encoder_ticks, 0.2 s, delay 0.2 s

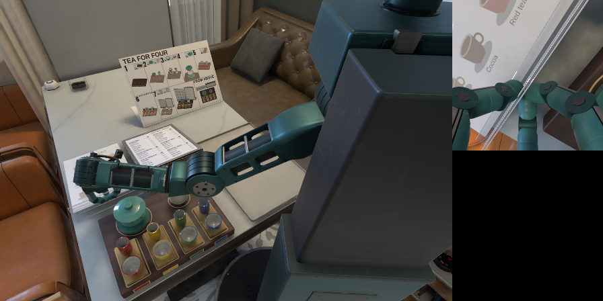R joints -94 48 52 -42 -74 -119, 127 604 60, 13 9 -99, -80 -57 -16, 1, tips 0 -14 152, 5 3 151, -5 3 152. Torso joints 579. Base. Camera -340 218 726, 72 2 -69, 4 -100 2
975,2599,2640,1566,1202,691,1,0,-14,152,5,3,151,-5,3,152,579,0,0,2048

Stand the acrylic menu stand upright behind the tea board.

973,2595,2638,1534,1220,705,28,0,11,137,-23,-13,126,25,-15,126,579,0,0,2048
